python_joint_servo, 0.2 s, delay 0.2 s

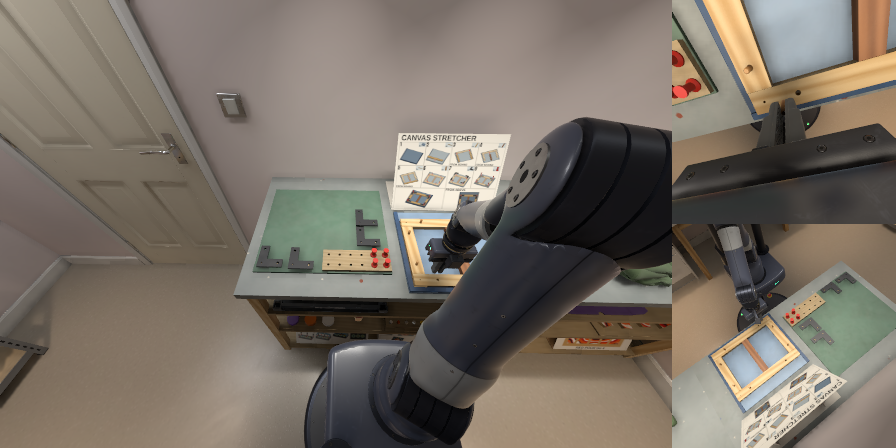R joints 26 22 111 1 47 -27, 361 -140 89, 0 1 -100, 1 -100 -1, 7. Torso joints 519. Base. Camera 18 155 682, 65 1 -76, 2 -100 0
arm.servo_j([0.446, 0.378, 1.943, 0.020, 0.823, -0.466])
arm.gripper.move(0.007)
torso.move(0.519)
base.move(0.000, 0.000, 0.000)

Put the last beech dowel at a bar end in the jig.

arm.servo_j([0.503, 0.440, 1.945, 0.008, 0.757, -0.516])
arm.gripper.move(0.000)
